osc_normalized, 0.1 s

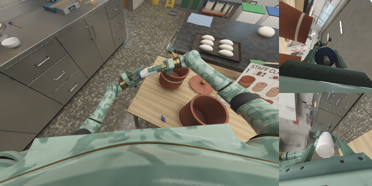R 464 -98 242, 0 94 -34, 51 -29 -81, 76. L 475 -55 225, 38 -89 27, 10 33 94, 53. Base. Camera 103 -5 650, 48 -3 -88, -7 -100 0

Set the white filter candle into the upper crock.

[0.000, 0.000, 0.000, 0.000, 0.000, 0.000, -0.38, 0.000, 0.000, 0.000, 0.000, 0.000, 0.000, 0.21, 0.000, 0.000, 0.000]
